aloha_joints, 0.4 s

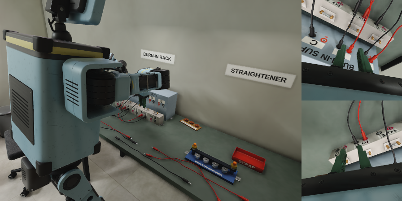R joints 95 5 -103 70 -97 76 -101, 521 -6 137, 12 -5 -99, 21 98 -2, 28. L joints 104 34 -110 84 -100 60 -113, 591 209 178, 33 -3 -94, -21 97 -10, 28. Torso joints 509. Base. Camera -292 -691 641, 73 55 -40, 62 -78 7
[1.808, 0.595, -1.911, 1.460, -1.740, 1.044, -1.966, 0.26, 1.663, 0.096, -1.800, 1.228, -1.695, 1.318, -1.755, 0.26, 0.509, 0.000, 0.000, 0.000]

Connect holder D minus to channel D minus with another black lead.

[1.870, 0.743, -1.954, 1.799, -1.862, 1.178, -1.517, 0.26, 1.764, 0.190, -1.809, 1.518, -1.680, 1.424, -1.276, 0.26, 0.510, 0.000, 0.000, 0.000]
